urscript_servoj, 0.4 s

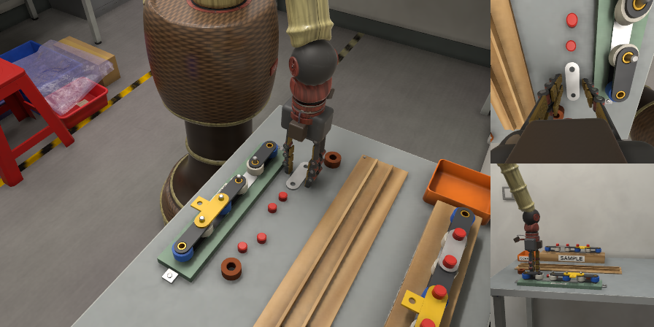R joints 47 24 39 90 0 26 54, 398 -390 802, 0 0 -100, -98 19 0, 44. Torso joints 236. Base. Camera 531 -1027 1481, -27 64 -72, 93 37 -1
servoj([0.8157, 0.4256, 0.6818, 1.5748, -0.0014, 0.4549, 0.9479])
rq_move(169)
set_torso([0.236])
set_base([0.000, 0.000, 0.0000])

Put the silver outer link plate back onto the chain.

servoj([0.8163, 0.4263, 0.6811, 1.5743, -0.0020, 0.4564, 0.9477])
rq_move(220)
set_base([0.000, 0.000, 0.0001])
